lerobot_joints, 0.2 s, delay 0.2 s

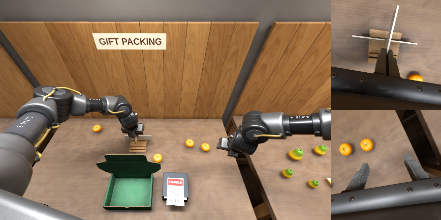R joints 89 19 -125 100 -50 -31 -13, 567 -170 183, 42 0 -91, 0 -100 0, 75. L joints 71 36 -106 81 -52 -23 -39, 580 316 103, 26 5 -96, 17 -99 -1, 2. Torso joints 942. Base. Head 15 45. Camera 129 21 820, 68 18 -71, 26 -97 0
{"right_j1.pos": 89.3, "right_j2.pos": 19.3, "right_j3.pos": -125.2, "right_j4.pos": 100.2, "right_j5.pos": -50.0, "right_j6.pos": -30.9, "right_j7.pos": -12.5, "right_grip.pos": 68, "left_j1.pos": 71.4, "left_j2.pos": 36.0, "left_j3.pos": -105.9, "left_j4.pos": 80.8, "left_j5.pos": -51.7, "left_j6.pos": -23.1, "left_j7.pos": -38.9, "left_grip.pos": 2, "t1.pos": 941.6, "forward.pos": 0.0, "left.pos": 0.0, "turn_left.pos": 0.0, "pan.pos": 14.9, "tilt.pos": 45.0}

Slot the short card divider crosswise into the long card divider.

{"right_j1.pos": 89.3, "right_j2.pos": 19.3, "right_j3.pos": -125.3, "right_j4.pos": 100.2, "right_j5.pos": -50.0, "right_j6.pos": -30.9, "right_j7.pos": -12.6, "right_grip.pos": 68, "left_j1.pos": 70.9, "left_j2.pos": 34.9, "left_j3.pos": -104.7, "left_j4.pos": 79.6, "left_j5.pos": -53.9, "left_j6.pos": -24.1, "left_j7.pos": -33.2, "left_grip.pos": 3, "t1.pos": 941.5, "forward.pos": 0.0, "left.pos": 0.0, "turn_left.pos": 0.0, "pan.pos": 14.9, "tilt.pos": 45.2}
